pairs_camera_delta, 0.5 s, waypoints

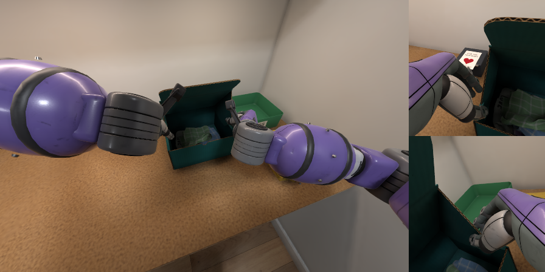R 90 -59 481, -44 -10 89, 84 -38 38, 0, tips 15 41 123, 21 56 125, 4 54 125, -12 59 121. L -115 -9 399, 28 32 90, 81 43 -40, 25, tips 15 -27 125, 21 -67 126, 4 -67 126, -13 -67 121. Base. Head 0 46. Camera 464, 0 -70 -72

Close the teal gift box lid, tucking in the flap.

R: position x=-1 y=+0 z=+1 rotation rx=-0.1 ry=+0.0 rz=-0.1 thumb thumb_x=-1 thumb_y=+7 thumb_z=-3 index index_x=+0 index_y=-6 index_z=-2 middle middle_x=+0 middle_y=-2 middle_z=+0 ring ring_x=+0 ring_y=+0 ring_z=+0 | L: position x=-31 y=-23 z=-49 rotation rx=-6.9 ry=+6.0 rz=+16.1 grip=+12 thumb thumb_x=+0 thumb_y=+7 thumb_z=+0 index index_x=+0 index_y=-7 index_z=+0 middle middle_x=+0 middle_y=-7 middle_z=-1 ring ring_x=+0 ring_y=-7 ring_z=+0 | base forward=+0 left=+0 turn_left=+0.0 | head pan=+0.0 tilt=+0.2
